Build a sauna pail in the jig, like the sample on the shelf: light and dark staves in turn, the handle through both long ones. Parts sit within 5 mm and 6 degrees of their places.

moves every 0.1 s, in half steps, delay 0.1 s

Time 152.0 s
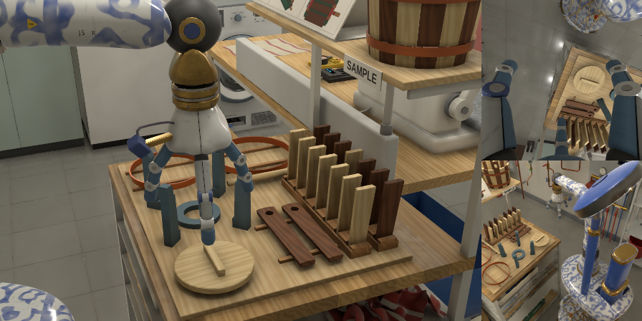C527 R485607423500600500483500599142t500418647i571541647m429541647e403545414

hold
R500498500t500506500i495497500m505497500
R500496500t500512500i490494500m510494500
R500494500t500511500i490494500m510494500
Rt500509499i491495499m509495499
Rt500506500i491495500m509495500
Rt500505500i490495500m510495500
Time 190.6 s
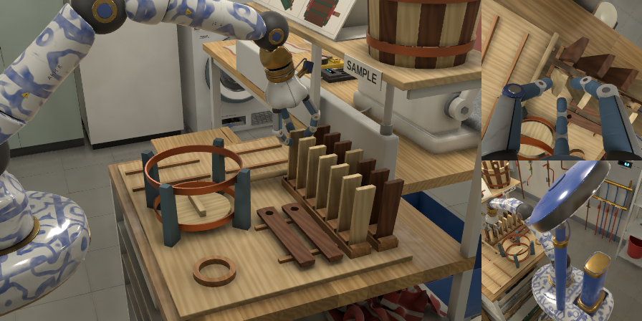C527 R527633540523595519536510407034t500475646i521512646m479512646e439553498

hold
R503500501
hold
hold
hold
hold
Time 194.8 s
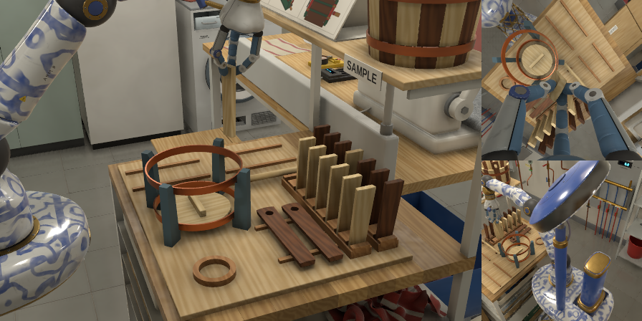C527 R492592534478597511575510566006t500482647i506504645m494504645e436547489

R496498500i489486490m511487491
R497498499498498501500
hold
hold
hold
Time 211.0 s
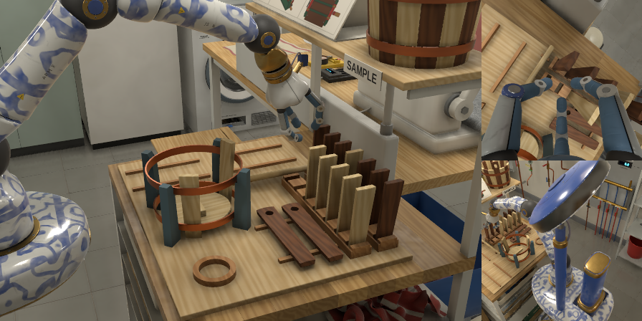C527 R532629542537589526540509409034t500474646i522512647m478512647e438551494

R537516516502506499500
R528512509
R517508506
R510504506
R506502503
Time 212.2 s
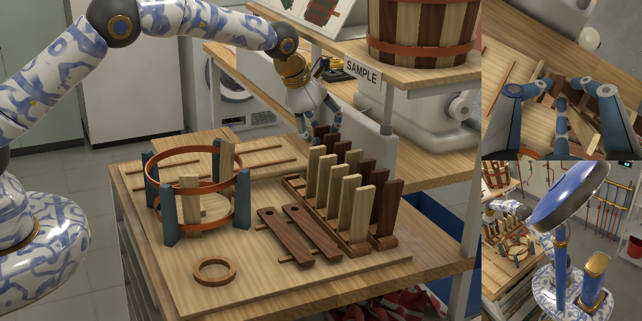C527 R541633545539589525536511407033t500475646i521512647m479512647e444558497

Rt500504500i495498500m505498500
Rt500504500i495498500m505497500
Rt500504500i496497500m504497500
Rt500499500i496497500m505497500
Rt500499500i495497500m505497500
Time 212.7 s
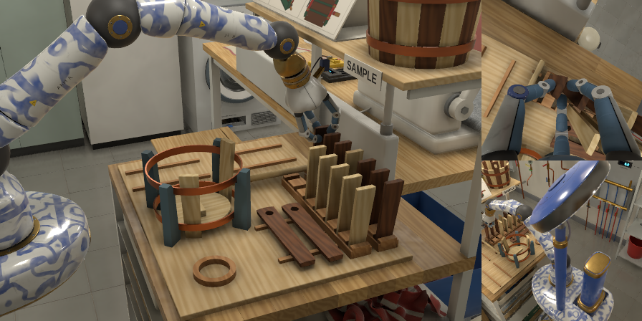C527 R541633545539589525536511407020t500480647i514508647m486508647e444558497

Ri495497500m505497500
Ri495497500m505497500
Ri495497500m505497500
Ri495497500m505497500
Ri495497500m505497500
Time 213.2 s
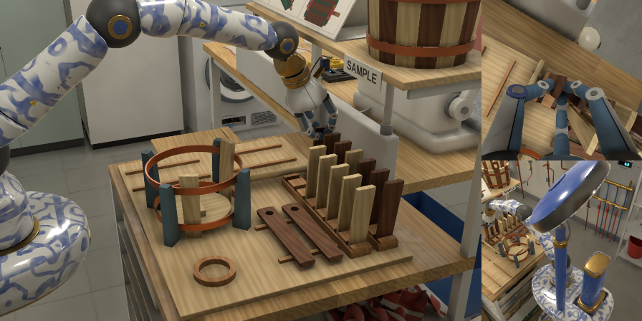C527 R541633545539589525536511407011t500478647i508505647m492504647e444558497

Rt500505498i495497497m505497497
Rt500511495i488493491m512493491
Rt500517492i481489485m519490485
Ri481489485m519489485
R500492500t500516493
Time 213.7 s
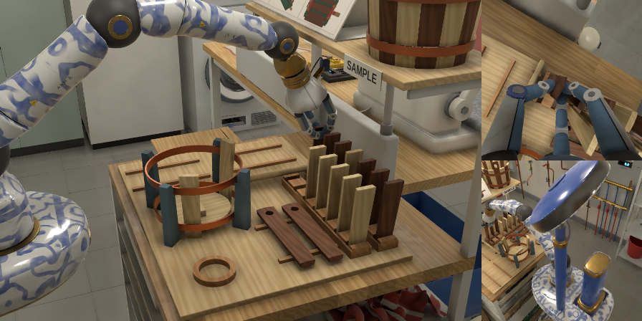C527 R541633545539589525536511407005t500480646i506503646m495503646e444558497

R498480497501500497500
R493468492502500496500
R485464490501498495500
R475470493497490495500
R465478499490476494500
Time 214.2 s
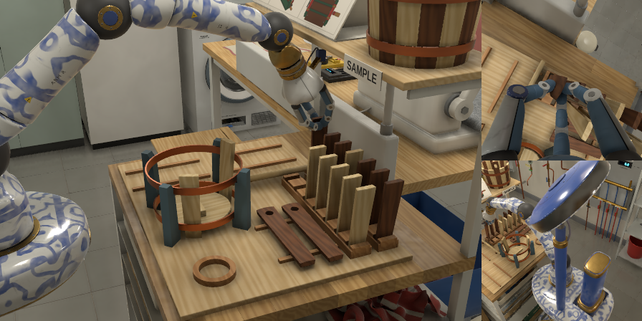C527 R538626544541587527539509409005t500480646i506503646m495503646e439552495

R454484504483460494500
R444484507475444493500
R437476511475430496500
R434468513476422502500
R435460512480418505500e503496473
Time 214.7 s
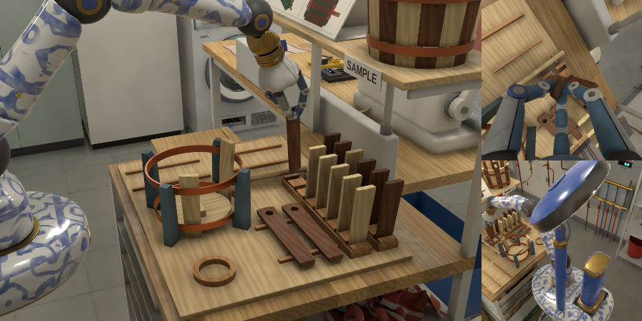C527 R522620546530591528582491444005t500480646i506503646m495503646e433545490

R439454514483416510500e512506477
R441452513485416511500
R439452514488416511500
R439452514488416511500
R439452514489414513500
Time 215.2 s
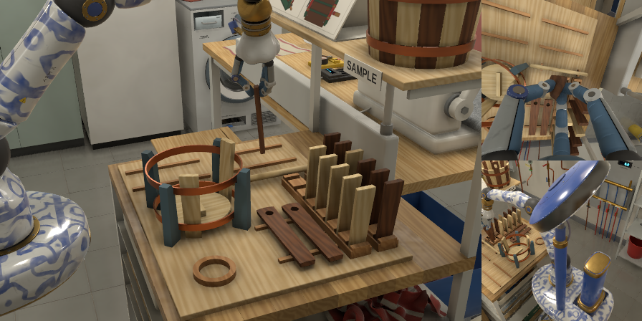C527 R504607550499596527598495521005t500480646i506503646m495503646e436547488

R439454514491414512500
R436454513490414510500
R440458511492422509500
R449464511493434508500
R463474507495450507500
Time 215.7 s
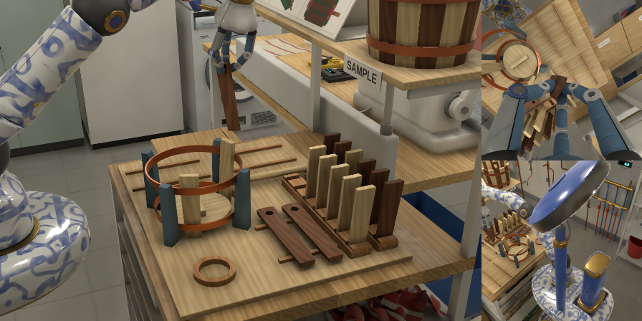C527 R487595553477597509557506582005t500480646i506503646m495503646e439553497

R475486505496470505500
R488492502498484504500
R494496501499492503500
R498498501
hold
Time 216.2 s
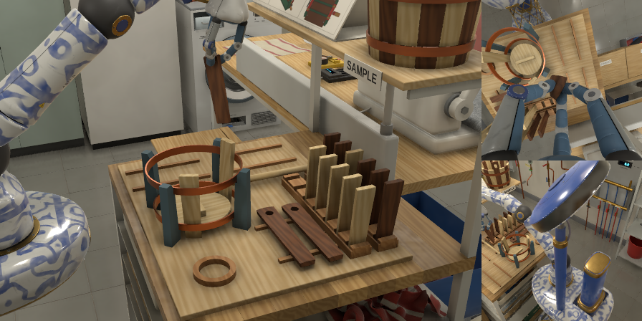C527 R483593553473596503542509590005t500480646i506503646m495503646e440555501

hold
hold
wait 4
R494500481499498503500
R489500460500498507500
R486498451502498508500
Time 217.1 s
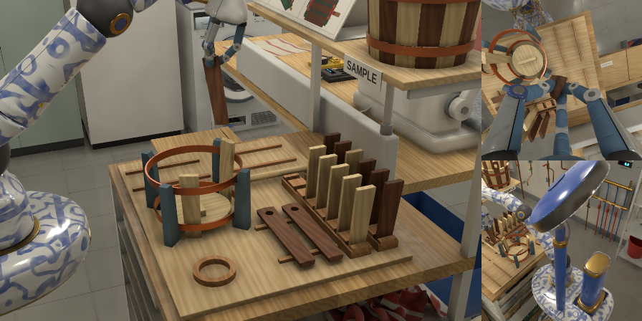C527 R482593549471596503542510590005t500480646i506503646m495503646e439553497

R487500452502498508500
R491504464500498507500
R497512479
R503526489501500506500
R507538489505500509500
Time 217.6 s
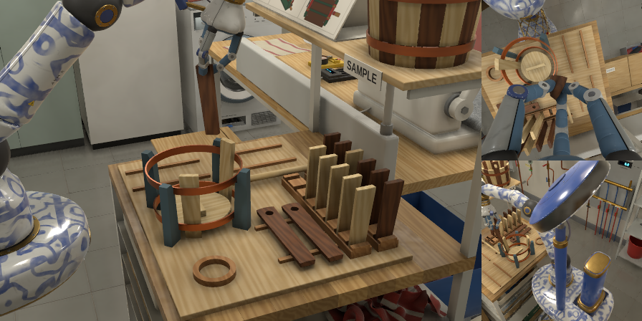C527 R480596541465594504540511591005t500480646i506503646m495503646e438549489

R514554488506498510500
R514566488504500511500
R512572489503500510500e526524481
R509570488502500508500e523522480
R504560491503500505500e517516486
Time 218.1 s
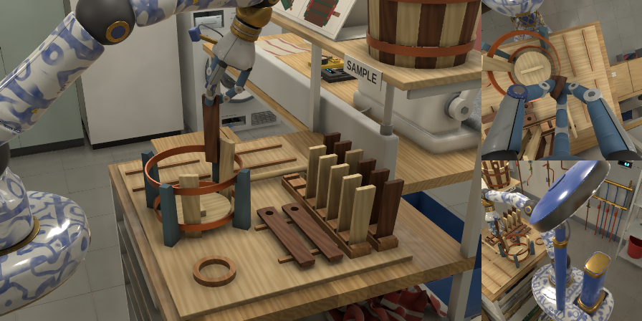C527 R483614537456590507538512592005t500480646i506503646m495503646e444555485

R501550495
R500538496
R500528496502500499500
R501522497505500497500
R501522497507500496500
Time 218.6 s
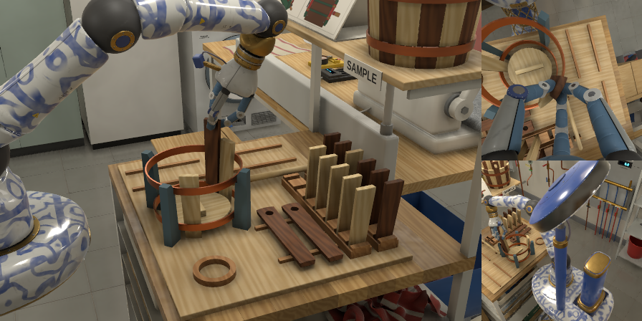C527 R483624536456589509538509592005t500480646i506503646m495503646e446556482

R500528496
R498534497
R499534498
R499526498498500501500
R499514498
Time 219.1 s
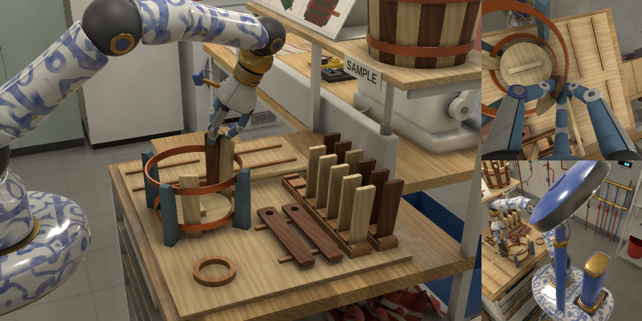C527 R483633536456589510538508592005t500480646i506503646m495503646e447558481

hold
hold
Rt500512495i486492490m514492490
R500500500t500504498i495497497m505497497
Rt500499500i501500500m499500500
Rt500499500i501500500m499500500
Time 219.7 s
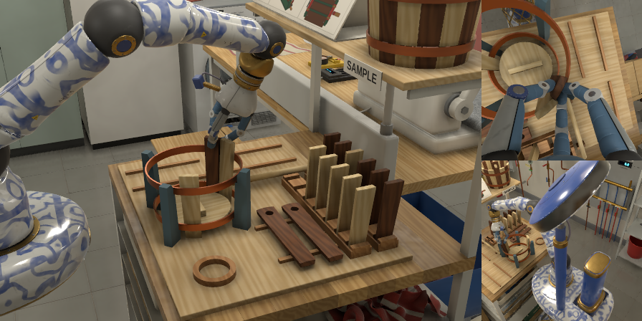C527 R483633535456589510538508592008t500479646i507504646m494503646e447558481

Rt500499500i501501500m498501500
Rt500498500i501501500m498501500
Rt500495499i506504499m493504500
Rt500490500i513508500m483510501
Rt500492500m480512500
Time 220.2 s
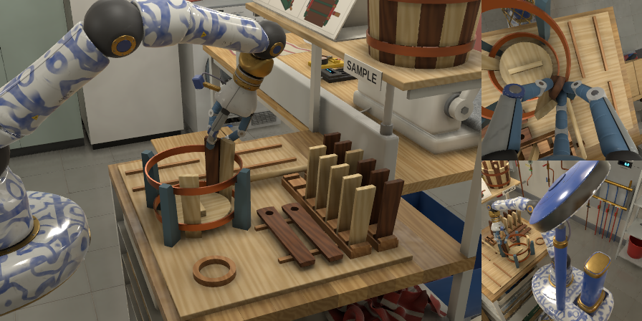C527 R483633535456589510538508592020t500473646i513507646m489505645e447558481

Rt500497501m482513501
R500498500t500502500m487510501
R503488501t500504500m495504502
R504474500500502500500t500505500m503498501
R509472499500508500500t500504500m506496501
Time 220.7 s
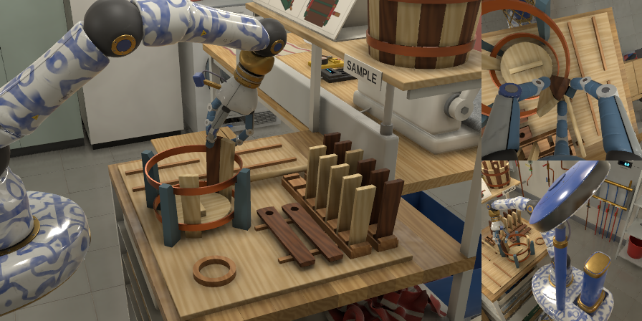C527 R483630536456589510539508592040t500472646i521512647m473516646e447557481

R514474497499516498500
R521484493497534499500
R530490488496552500500
R538494478493564500500
R544496472493574500500
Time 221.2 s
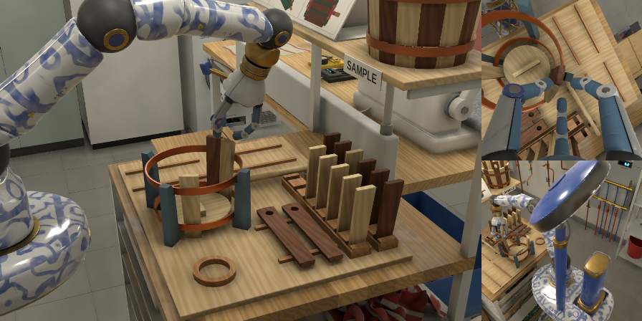C527 R491626533464590522570511570034t500475646i521512647m478513647e444554478

R549498472493580500500
R551498468493582500500
R551498468493584500500
R553500467493586500500
R553500467494584501500e483484494
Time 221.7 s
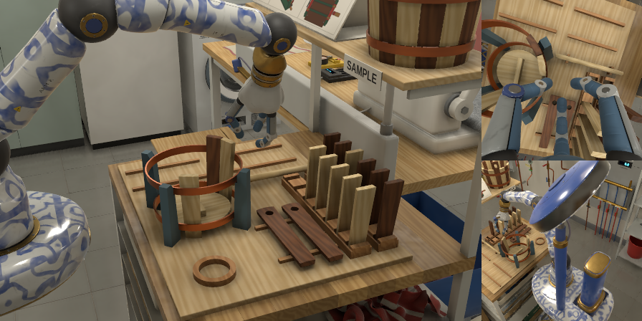C527 R506626525488593536599514498034t500475646i521512647m478513647e439549474

R554500469494584501500e484486500
R552500470493584500500e484486512
R551500473493584500500
R552506477493582500500
R550510483495576499500
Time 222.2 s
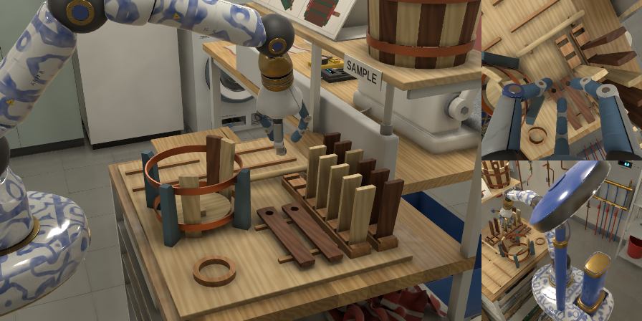C527 R521627517514595529567512426034t500475646i521512647m478513647e436546478

R542512492497560499500
R533514502497544499500
R535520510497524499500
R540520514
R532516512500502500500
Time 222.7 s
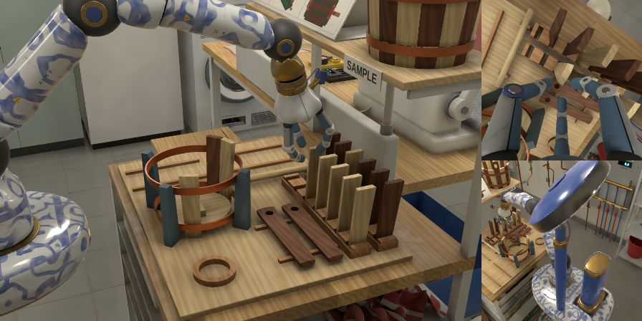C527 R533631517523595520537511408034t500475646i521512647m478513647e441552485

R521510509
R512506505
R506504503
R504500502
R502500503
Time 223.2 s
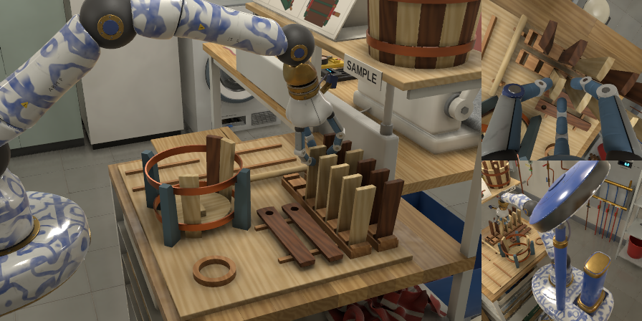C527 R536633518523595520537511408034t500475646i521512647m478513647e444556486

R501500502
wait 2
R500500500t500505500i496498500m504497500
hold
Rt500505500i496497500m504497500
Rt500505500i496497500m505497500
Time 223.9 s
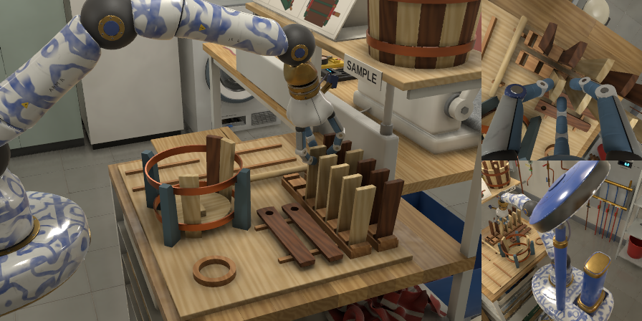C527 R537633519523595520537511408027t500479646i518511647m481511647e445556486

Rt500505500i496497500m505498500
Rt500505500i495498500m505498500
Rt500499500i495498500m505497500
Ri495498500m505497500
Ri495497500m505497500
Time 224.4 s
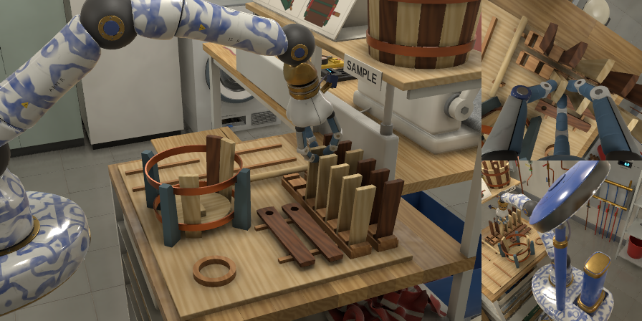C527 R536633519523595520537511408016t500482647i512508647m487507647e445556486

Ri495497500m505497500
Ri495497499m505497499
Rt500505498i496497497m504497497
Rt500511495i490493493m510493493
Rt500517492i485490488m516490488
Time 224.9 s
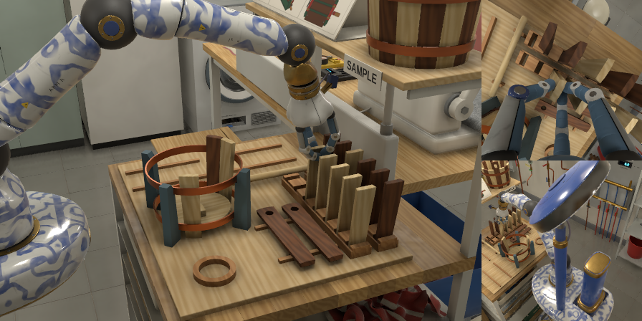C527 R536633519523595520537511408009t500480647i507505646m493505646e445556486

R499492498t500518491i483489487m517489487
R501480497i484489488
R498468497i485488489
R492462493499498498500m515488488
R483468494497486499500
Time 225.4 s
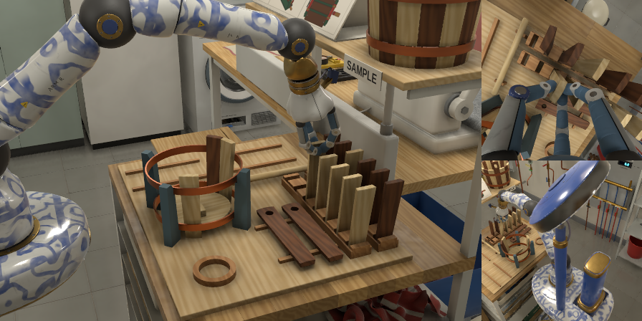C527 R536628518523595520537511408006t500482646i506505645m494505645e443554485

R475480501495470499500
R466484508493452500500
R453478518491434501500
R446468526492422498500
R442460531495418499500i486488489m515488489
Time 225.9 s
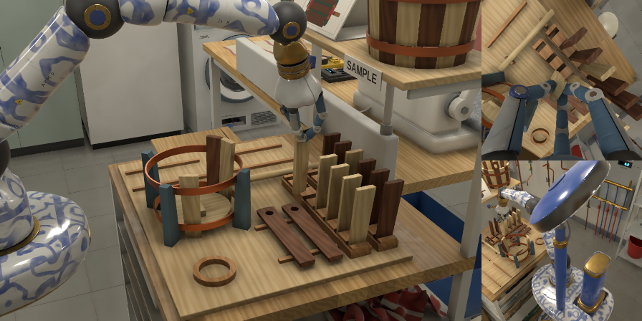C527 R526622520515596523573505432006t500482646i505504645m494504645e439549483

R439450535497416499500
R440448537497414499500
R440448537497414499500
R439446538500414500500
R439446538500414500500i487487490m514487489e502502503
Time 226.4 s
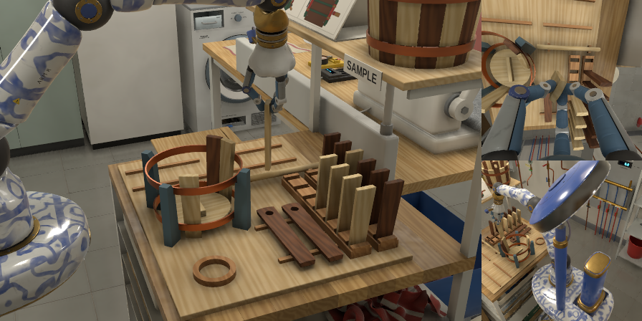C527 R509608530497597525600501506006t500482646i506504645m494504645e436546483

R438448536502414499500
R437452534500414500500
R434454533498414501500
R432462530498414504500
R428474523495416507500
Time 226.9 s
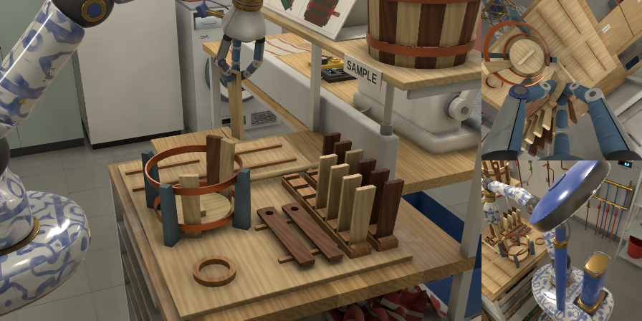C527 R491595539481597515564501577006t500482646i506504645m494504645e435546487

R431486516492422509500
R440496511491432508500m513487489
R455502505492450507500
R471502503494470506500
R485502502498486504500
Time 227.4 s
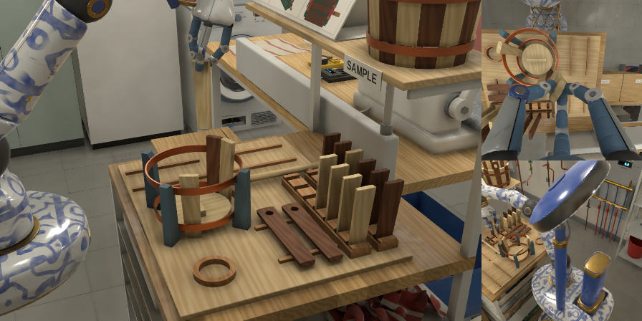C527 R475592542472596493507509599006t500482646i506504645m494504645e433546492

R494502501498494501500
R497500499t500518491i488487490m512487490
R498500501500498500500
hold
hold
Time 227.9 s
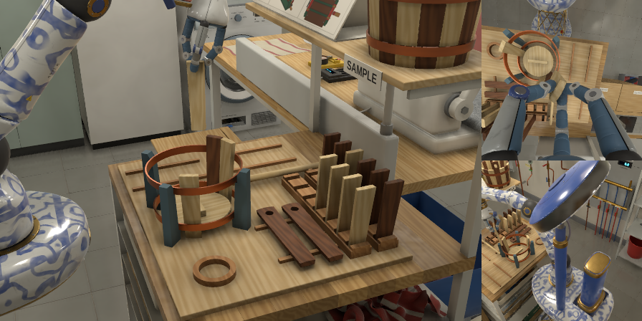C527 R473593542471595491502510599006t500482646i506504645m494504645e433546492

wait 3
Ri489486490m511486490
hold
hold
R496506498498498501500
R493514495496498500500
R495526496
R500540496
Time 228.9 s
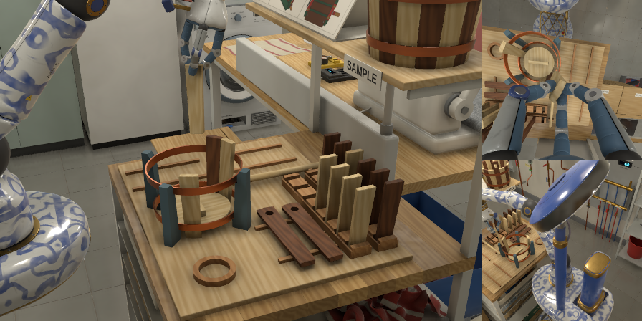C527 R472596542471595489501512599006t500482646i506504645m494504645e432545492

R501554495t500519490i490487491m511486491
R500566493
R499570494
R500568496
R501560495e514510492
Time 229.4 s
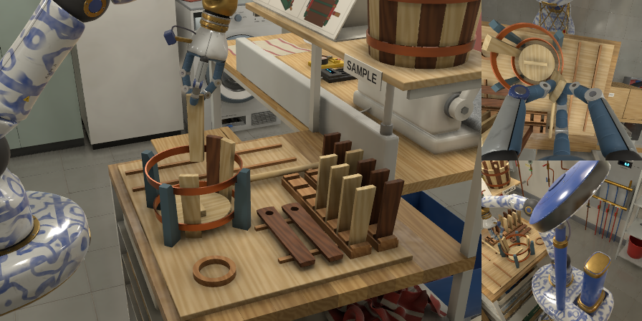C527 R472614540471595488501512599006t500482646i506504645m494504646e433545489

R500550496497500499500
R501536497
R502526499502500499500
R501524497506500499500i491486492m510486491
R501524497507500500500
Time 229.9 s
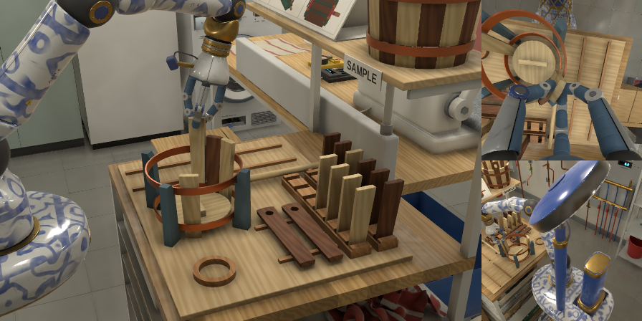C527 R473624539472595489501511599006t500482646i506504645m494503646e436547488

R499528498
R502534499
R501532497497500499500
R501526497
R500516500
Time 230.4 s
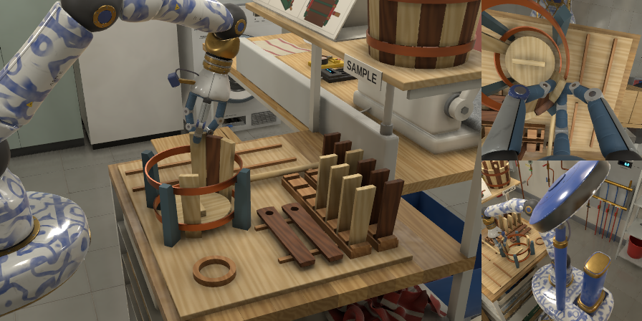C527 R473633539471595490500511599006t500481646i506503646m494503646e438549488

Rm509486491
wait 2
Rt500510495i495494496m505494496
Rt500501500i499500500m501500500
Rt500499500i501500500m499500500
Rt500499500i502500500m498501500
Rt500498499i502500499
Rt500498500i503501500m498501500
Rt500492500i513507500m487507500
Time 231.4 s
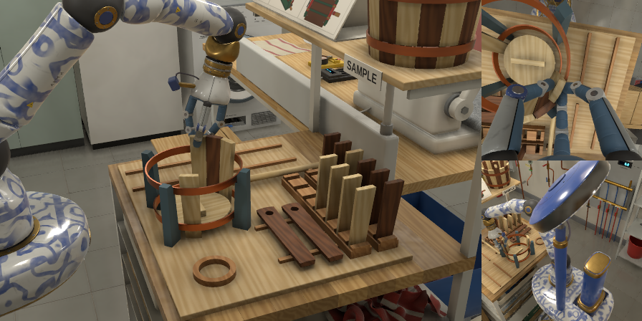C527 R473634539471595490500511599012t500478647i508505646m492505646e438549488

Rt500491500i514508501
Rt500495500i510506501m489506501
Rt500501500i505503501m493504501
R502492499t500504500m493503501
R503480501t500504500m493503501
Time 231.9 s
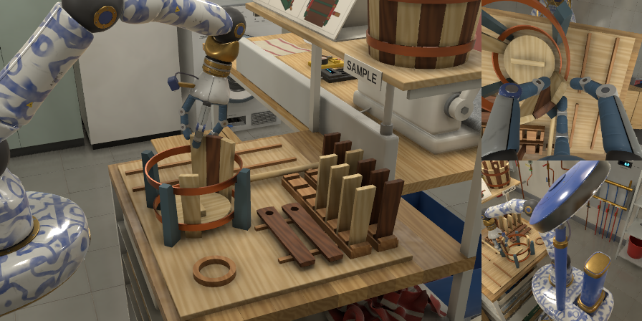C527 R473633539472595490500511599034t500472647i521512647m480512646e438549488

R508470502501498497500
R517468502503496494500m500500501
R537474497508494486500m502499500
R565480493512488477500
R588488489516484468500
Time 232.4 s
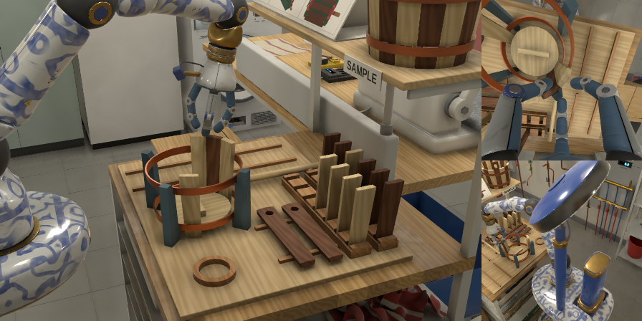C527 R482626538482598494495505600034t500475647i521512647m478513647e436547486

R604496489519482461500
R615500487521482460500
R619506487520480459500
R619510487518480460500e521516467
R618512488518482460500e527522466
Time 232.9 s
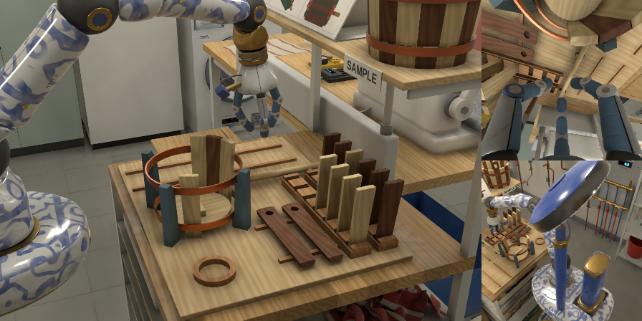C527 R514626536517598512477492597034t500475647i521512647m478513647e440550479

R608514491517484461500
R592514496515486466500
R575514503511490475500
R562518511
R545520514501498495500
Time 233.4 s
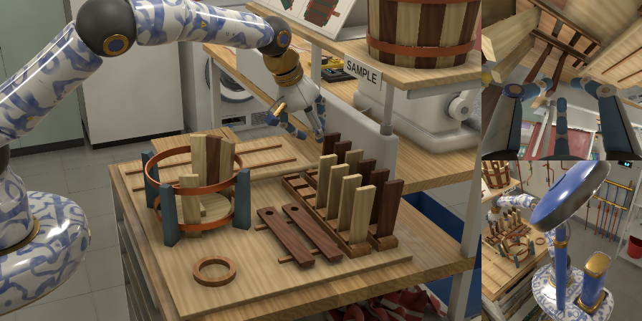C527 R538630536537589526464489592034t500475647i521512647m478513647e448558476

R529516511
R517508506
R510506506
R506504503
R504500502
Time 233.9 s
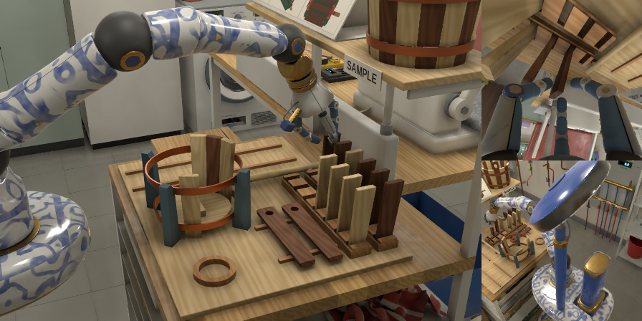C527 R543633538538589526463489592034t500475647i521512647m478513647e451563479

hold
R500500500
hold
R500500500
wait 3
Rt500505500i495497500m504498500
hold
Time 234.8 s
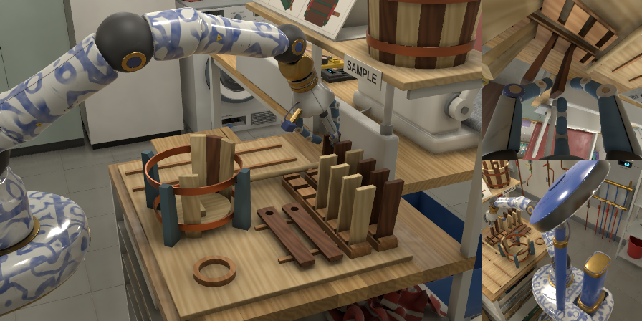C527 R544633538539589526463489592032t500476647i521512647m479512647e451563479

Rt500505500m504498500
Rt500505500i495497500m504497500
Rt500505500i495497500m504497500
Rt500505500i495497500m504497500
Rt500501500i499499500m505497500
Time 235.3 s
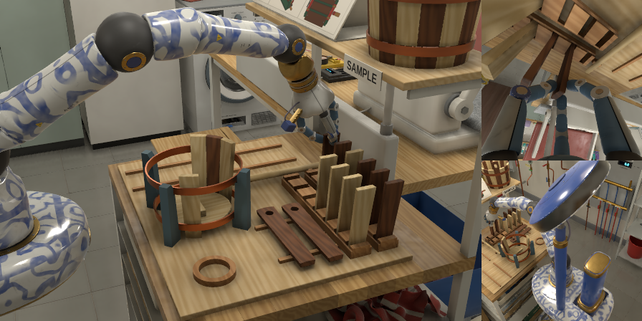C527 R544633538539589526463489592018t500483647i514508647m484509647e451563479

Rt500500499m505497499
Rm506497499
Ri500500499m505497499
Rt500504499i495497498m503498499
Rt500510496i488493494m509493494
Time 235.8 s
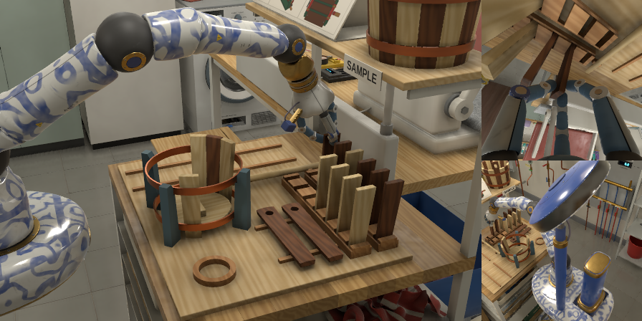C527 R544633538539589526463489592015t500482647i513508647m490507647e451563479

Rt500516492i482489489m515489489
Rt500517491i483489489m517488488
R499492498t500518491i488489492m513488490
R498478497501500497500i489489492m512487490
R492466493501500495500t500517492i490489492
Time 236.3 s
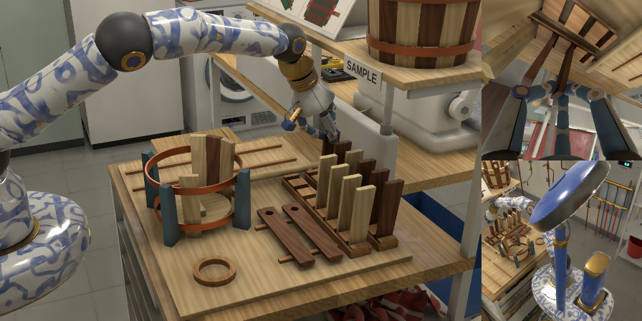C527 R544631538539588526463489592006t500484646i506506644m494506644e451562479

R481462488503502494500m511487491
R466462480501506497500
R449460472498514501500t500517491i491488492m510486491
R432452463497522502500
R418442453496528505500
